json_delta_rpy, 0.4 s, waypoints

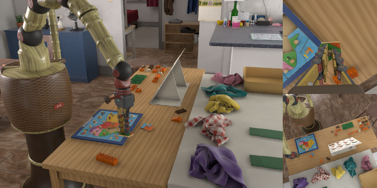R 692 14 89, 1 0 -100, 95 -30 1, 9. Base. Camera 1470 -808 725, -59 71 -38, 78 63 -3

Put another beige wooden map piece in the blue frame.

{"arm": {"position": {"x": -97.3, "y": 36.4, "z": -8.0}, "rotation": {"roll": 0.2, "pitch": 0.5, "yaw": 41.9}, "grip": 0.00}, "base": {"forward": 0.1, "left": -0.2, "turn_left": 0.0}}
